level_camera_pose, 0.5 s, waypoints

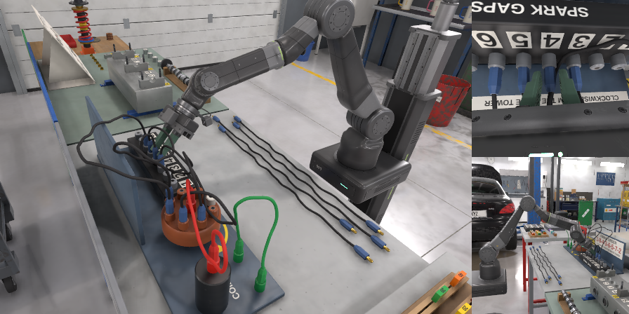R -181 496 733, -52 72 -46, 67 1 -74, 24. Base. Camera 590, 4 57 82, 100 -6 0
R455624433448572454567501426024 B500500500

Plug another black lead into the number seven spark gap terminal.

R459619437452575454570500429023
